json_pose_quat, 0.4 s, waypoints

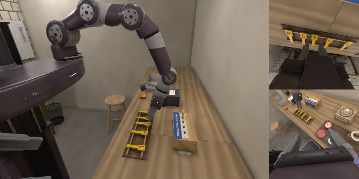R 263 -229 257, 44 65 -62, 76 -64 -12, 94. L 423 217 80, -38 0 -93, 0 -100 0, 34. Base. Camera 503 -366 481, -23 89 -40, 97 23 -6
{"right": {"position": [0.263, -0.229, 0.257], "rotation": [0.233, -0.827, -0.355, -0.369], "gripper": 0.094}, "left": {"position": [0.423, 0.217, 0.080], "rotation": [0.001, -0.981, -0.001, 0.193], "gripper": 0.034}, "base": [0.000, 0.000, 0.000]}

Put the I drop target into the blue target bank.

{"right": {"position": [0.263, -0.229, 0.256]}, "left": {"position": [0.418, 0.216, 0.030], "rotation": [0.000, -0.982, -0.001, 0.188]}}
